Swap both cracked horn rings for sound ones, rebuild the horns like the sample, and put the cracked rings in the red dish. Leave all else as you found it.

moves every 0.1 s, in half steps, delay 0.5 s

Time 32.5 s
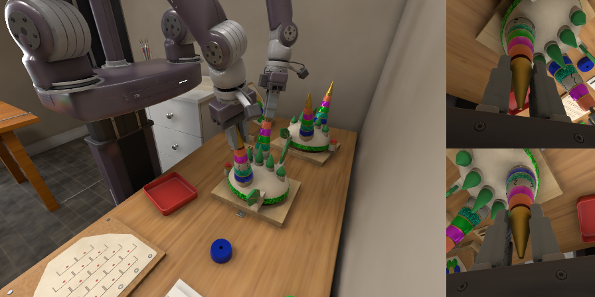C531 R511560364513597522421524443024e456454360 L537559404487597478504479402024e520439427

hold
L497498503
R496498501
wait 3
R495482495501512504500 L499484504497516497500
R495468489502528508500 L504472507495536491500
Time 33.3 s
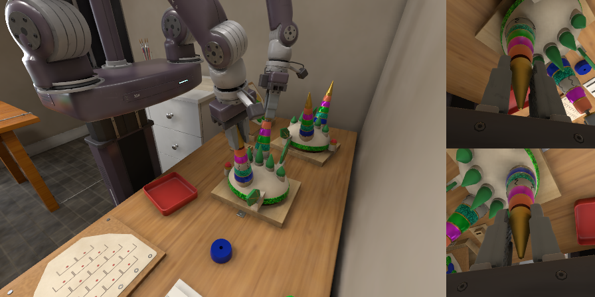C531 R511560364513597522422524442024e456454360 L537559405487597478506479402024e520439427

R507476473501550512500 L521472507496558485500
R521498457501566518500 L540488504497572480500
R541534443497570519500 L564524493502568483500
R553562436493566519500 L581558486508558483500
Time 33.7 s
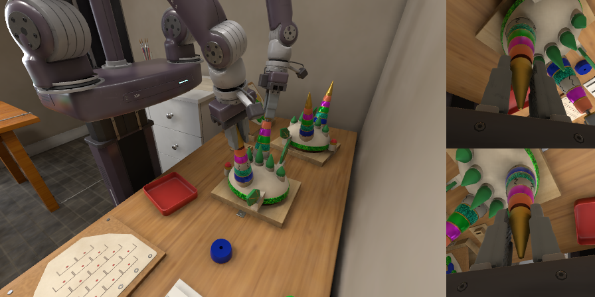C531 R510560364513597522422524442024e456454360 L537558405487597478505479402024e520439427

R559576434490564517500 L588576482510550483500
R557578437490564515500 L588578480510548483500
R554578438487564512500 L585576483510548485500
R548578441486560510500 L581578484510548485500
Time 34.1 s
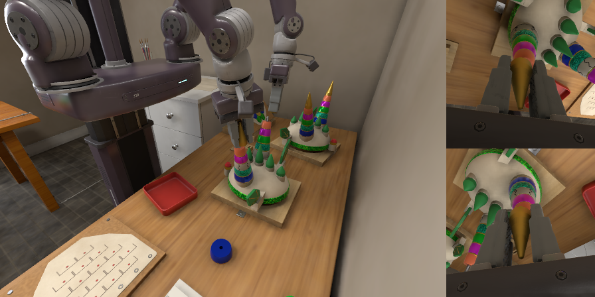C531 R513557357511598518404515477024e457452359 L543555406489598481461478411024e518437429

R540582450488550508500 L569584485509542487500
R531588462491536505500 L553588488508532490500
R519592478494522500500 L533592493506518492500
R508592492496510499500 L515594496503508495500
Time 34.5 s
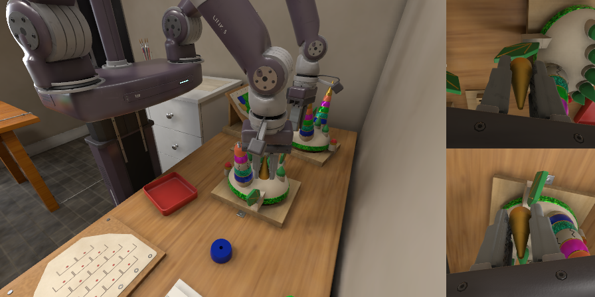C531 R525573344504600509402502522024e472465353 L561570402493599492429489430024e529452422

R500590500 L502594499
R499588502 L498590501
R498576501 L496580499
R498562501 L498566499
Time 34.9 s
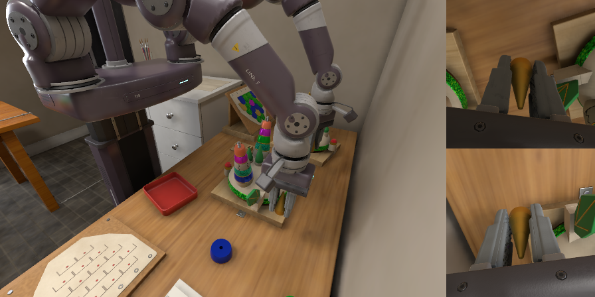C531 R534591334499600501415498552024e483484348 L575588399499600499412499452024e537472417

R498540501 L498542499
R499522502 L496522501
R499506502 L496508501
R496500501499500498522 L496502501500500500521
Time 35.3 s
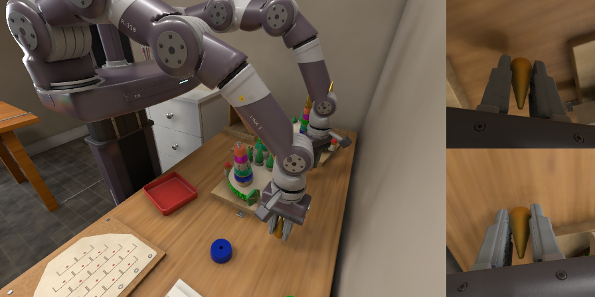C531 R534610334499600500416499554024e486502348 L576608399499600500411500454024e540491415

hold
hold
hold
hold
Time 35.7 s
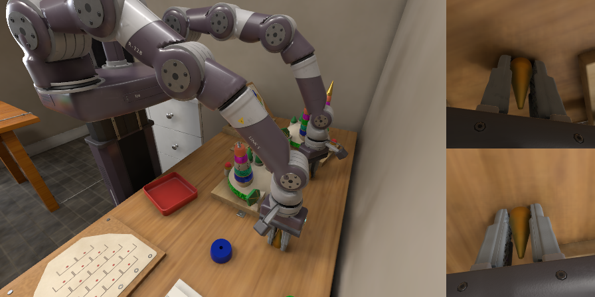C531 R534617334499600500416500554024e485512348 L576616399500600500411500454024e540501415

hold
R498480501 L498490499
R498460501 L498480499
R498428501 L498464501
R496404501 L498450501
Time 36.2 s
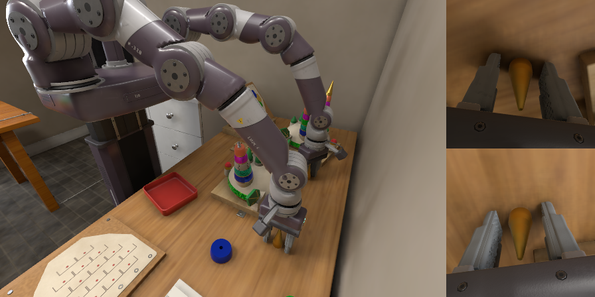C531 R534618334500600500416500554046e485512348 L576616399500600500411500454045e540501415

R496386501501504502500 L498434501
R493384504501512502497 L496426501
R484396511499538504500 L496422501
R474414518500566506500 L498422501
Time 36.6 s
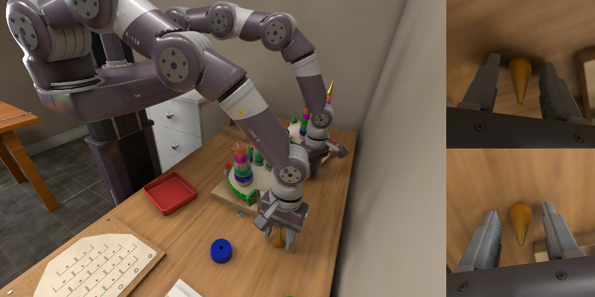C531 R534612334500600500416500554046e485508348 L576614399500600500411500454045e540500415

R469434523501584510500e483456513 L499422498
R467452523502590514500 L498422499
R468462525504590515500 L496422499
R468462527507590517500 L496422501
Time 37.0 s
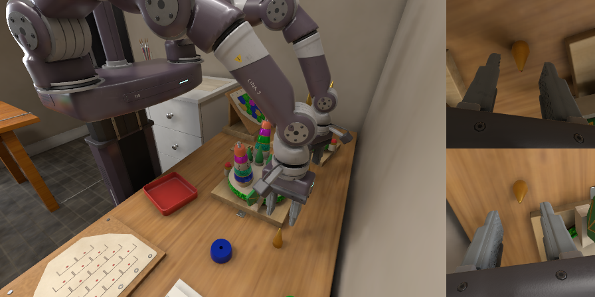C531 R534590334501600499420501560043e484488348 L576600399500600500411500454045e540487416

R469462529509588518500e516448489 L488424501496502499500e493470504
R467462530514590519500 L478426504489504499500
R467462530515588519500 L463436508481508497500
R471460531517588518500 L449444510474510497500
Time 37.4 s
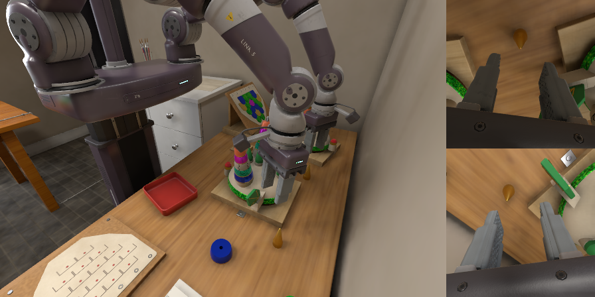C531 R528577339494600501467497594043e480476351 L576584399500600500411500454045e537473417

R472460533521586517500 L436452509470510498500
R474462532524586518500 L434456510466510499500
R477462529526586518500e483460476 L435460512466512497500
R477460529527586515500 L435460512464512497500
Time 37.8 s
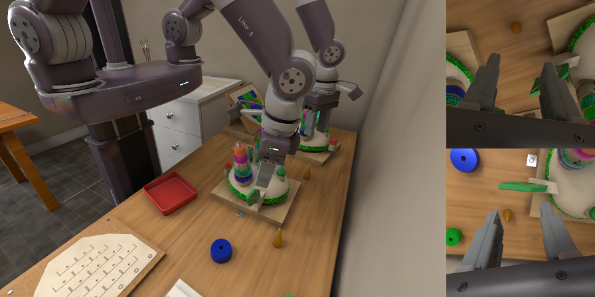C531 R522570345487598515530490595043e481466350 L573569399501600495410499456045e532461420

R479460529528586513500 L435460512464510497500
R479462531530584512500 L431462513465510499500
R483460528530584512500 L428470509464510497500
R485466527530584511500 L431482506464510497500
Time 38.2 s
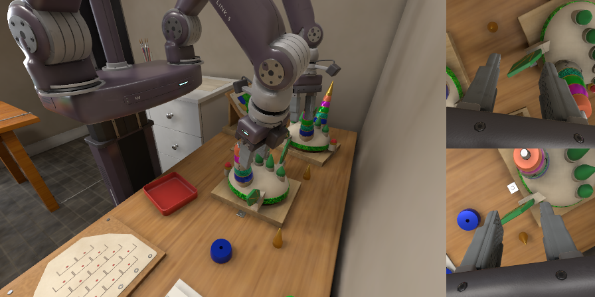C531 R517562351491593536581486557043e476460347 L561559401502596473407492463045e524447428

R489486528529582509500 L446508500473506499500
R493510529527574507500 L465530495484504500500
R499528521518548505500 L481534493
R501532512509522502500 L492522494
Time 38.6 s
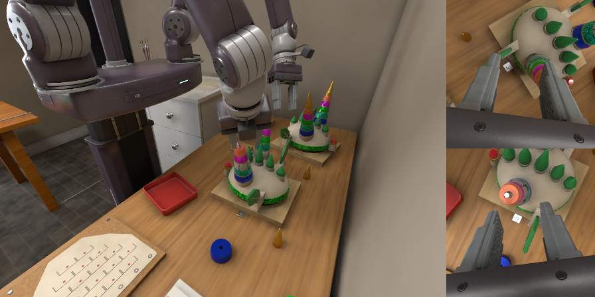C531 R513554357511584554599490497043e470451344 L547551404501587450405486473045e517440438

R502522506 L495510497
hold
hold
hold
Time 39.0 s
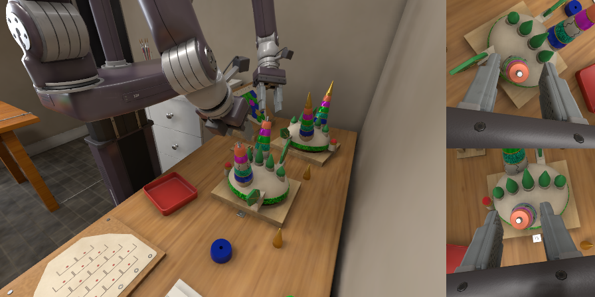C531 R511553363537575556582502443043e462447344 L538554404499577436403483480045e516443444

R495510505 L496510499
R496522509 L495524495
R499532511 L494530493
R500534508 L494530493
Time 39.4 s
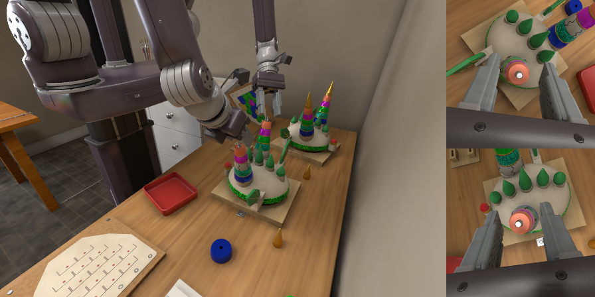C531 R511557364539574555579503439043e463451344 L537556403499577436404483480045e517446443

R500528506498500501500 L494522493
R499516504 L495514495500500500500
R499506502500500500500 L496506499
hold
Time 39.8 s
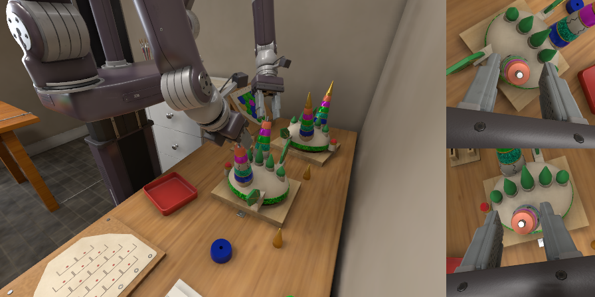C531 R511560366539574555579503439043e464453344 L537560403499577436404482480045e518448443

hold
hold
R498498501500500500460 L498498501500500500460
R498498501500500500460 L498498501500500500460
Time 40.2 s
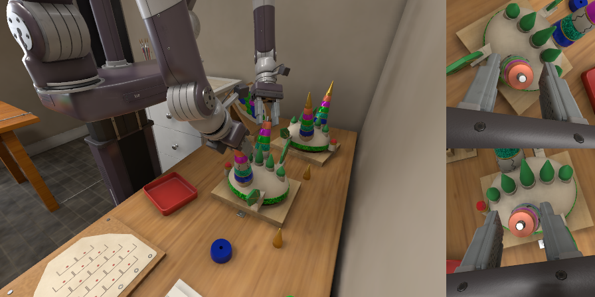C531 R511566367539574555580503439043e467457345 L536564402499577436404482480045e520452441

R498500501500500500471 L498498501500500500470
hold
hold
hold
R495484497 L499484502
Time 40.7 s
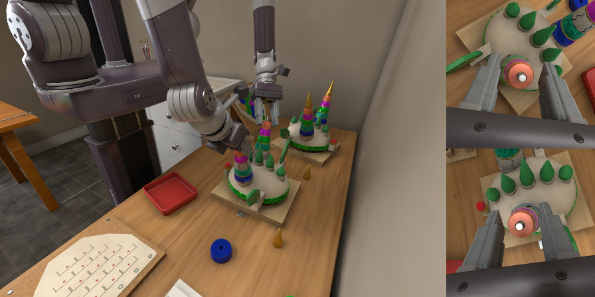C531 R512566367539574555579504439030e467458344 L536564402499577436404482480030e521453441

R492462492 L502464508
R488432485 L506436515
R482420480498500501500 L508422523500498500500
R465464472493500504500 L506462536506492498500
R453526465488500508500 L503520549512484497500
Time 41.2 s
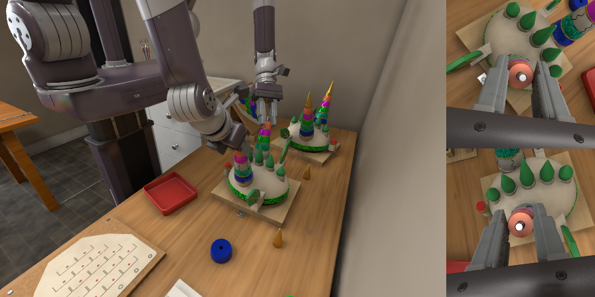C531 R512566367539574555579504439029e467458344 L536564402499577436404482480029e521453442

R448574462484500511500 L500570552515480496500
R451594466482500511500 L499592550517478495500
R452602468482500511500 L495602549517478495500
R452604469482500509500 L493602550517478493500
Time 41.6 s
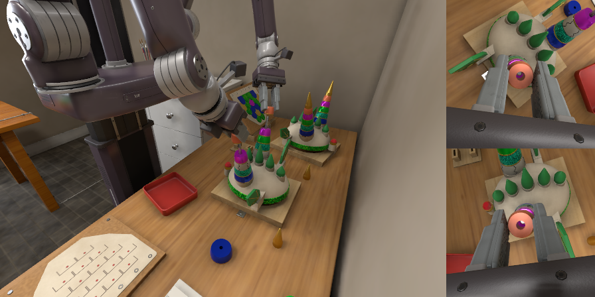C531 R509553363539575554579502439029e461448345 L538552406500577436404483479029e516443444

R460602476483500507500 L491602550516478491500
R471598483487502506500 L490602548516478491500
R483594490 L494600539515482494500
R493594496 L495596528511488495500
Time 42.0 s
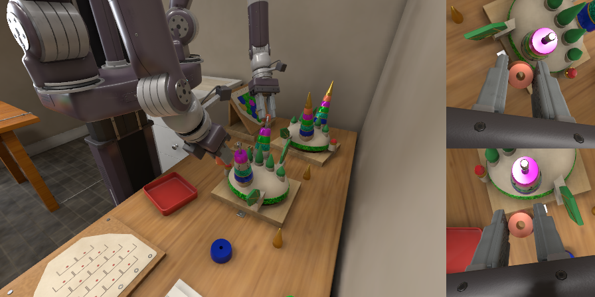C531 R499568356533582546579502439029e461452341 L538567416510583445407488464029e517449448

R497592497 L498592517
R499590498498500499500 L498586509503496497500
R498576501 L497572503
R498558501 L496554501
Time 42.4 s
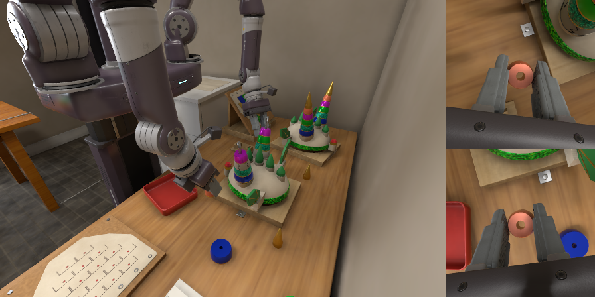C531 R492589352529588538579501439029e464468337 L537588425522587456413496450029e518467451

R498538501 L496536501
R498522501 L498520501
hold
R499502498500500500514 L498500501500500500514
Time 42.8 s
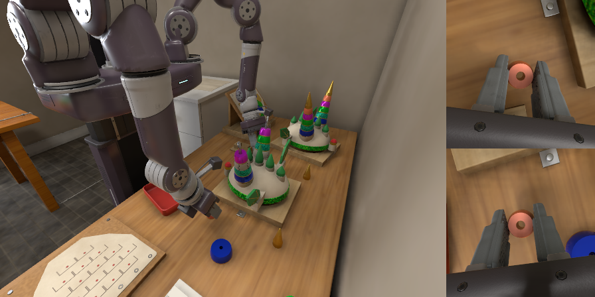C531 R491608352528588538579501439029e466486334 L537607428525588460416499446029e519485452

hold
hold
hold
hold
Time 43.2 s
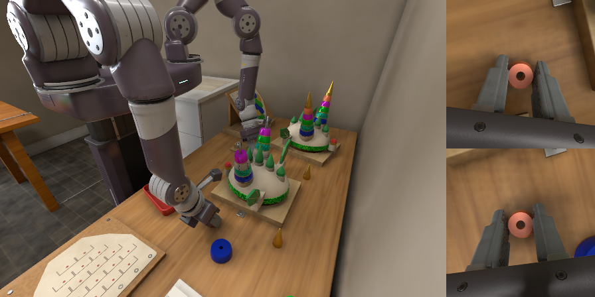C531 R491615352529588538579500439029e467495334 L537614428525588460416500446029e520494452

hold
R498484501 L498484501
R498466501 L498466499
R503438503 L498438494498502501500
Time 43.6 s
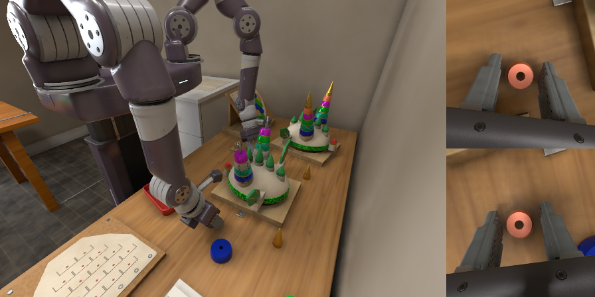C531 R491616351529588538579500439043e467496334 L537614428525588460416500446043e520494452

R506416507503500497500 L499416488497506503500
R514402513507500496500 L498402478493512504500
R523398516511500495506 L497398468489516505506
R530396519514500492500 L498398461485520506500
R532396520516498491500 L499398457484522509500
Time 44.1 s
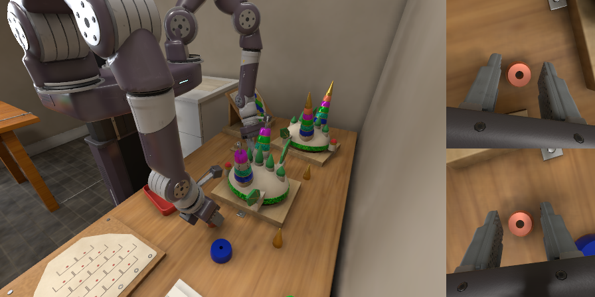C531 R491611352529588537579500439043e467493334 L537610428525588460416500446043e519491452

R533396522516498491500 L498398455484524509500
R533396524516498491500 L496398455483524507500
R534400526516500491500 L496400454481522505500
R535412530514500492500 L495412450481522505500
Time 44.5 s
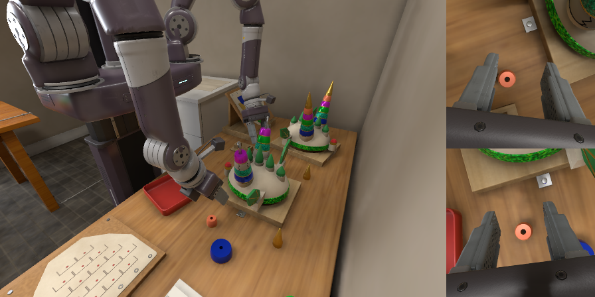C531 R495591354532585541579500439049e465476337 L537590423519587454412495454049e519473451

R537464536511498493500 L494464446487516506500
R536516542507498496500 L495518443491510505500
R528542536 L496542455
R519538524 L498540469
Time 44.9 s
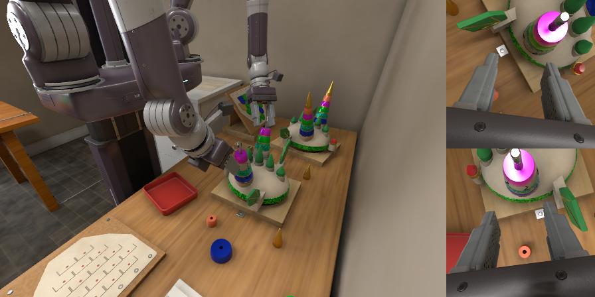C531 R503570358537579550579501439049e463460339 L537569414507582443406487469049e519456449

R508528512 L496528485
R500516506 L492516494499500498500
R497506503
hold
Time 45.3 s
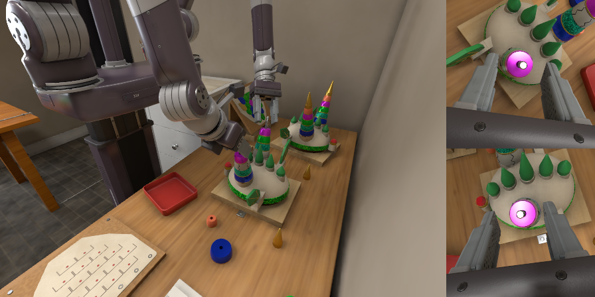C531 R510566366539574555580503439049e465457344 L536565403498577436404481480049e519452444

hold
R498500499502500499460 L500500500500500500460
R498500499502500499460 L500498500500500500460
R498500501500500500464 L498498501500500500465
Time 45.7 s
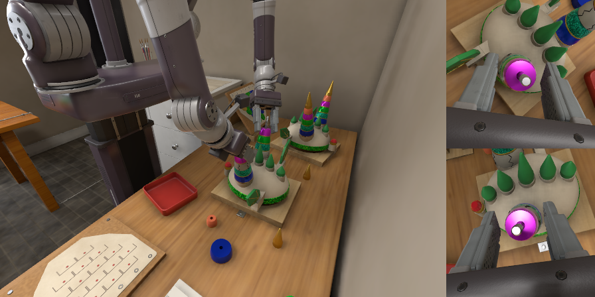C531 R512571368539574555580503439049e468463345 L535570400498577436404481480049e522458440

hold
hold
hold
R495486497 L501482502
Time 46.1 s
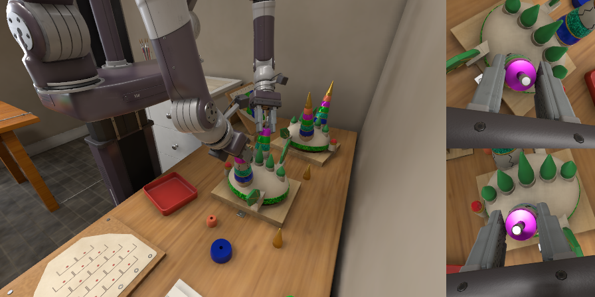C531 R512571368540573555580503439036e468463345 L535570400498577436404481480035e522458440

R494470493 L504464507
R491444488 L506434515
R486422485 L510412520
R483408482 L512396522
R482406478 L516400521
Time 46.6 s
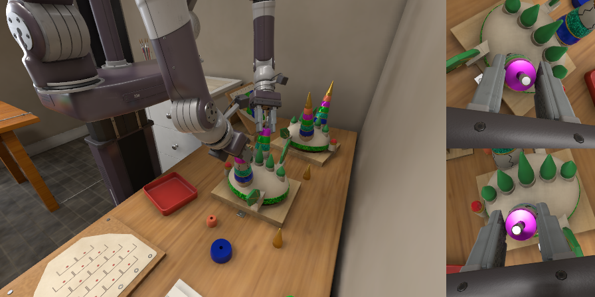C531 R512571368539574555579503439035e468463345 L535570400498577436404481480035e522458440

R474424474499498502500 L530438504504500499500
R468452467497500503500 L550486484505502496500
R464510466495500504500 L561534465507500494500
R462560469493500504500 L563564456509500494500
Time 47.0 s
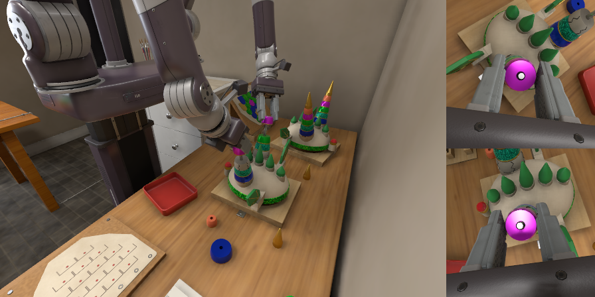C531 R511561366540574555579502439035e464454345 L537558403499577436404482480035e517448443

R461588471491500506500 L560580455511500493500
R459592470489500507500 L560582455510498491500
R457590470489500505500 L559580457510498491500
R455588473489500505500 L559578457510498491500
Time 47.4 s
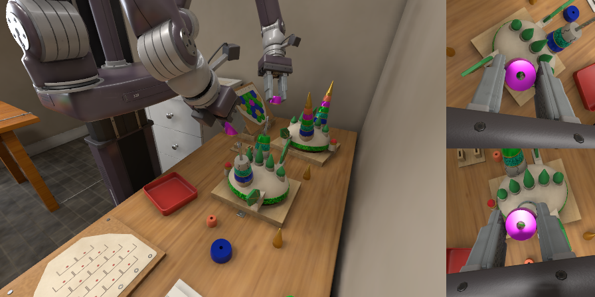C531 R506546360540575554579502439035e455442346 L543545404499578438403483480035e513439444

R455590473489502505500 L560578455510498491500
R457590472489502505500 L560580455510498491500
R457590470489500507500 L561582457508500492500
R457590470488500508500 L559582457509500494500
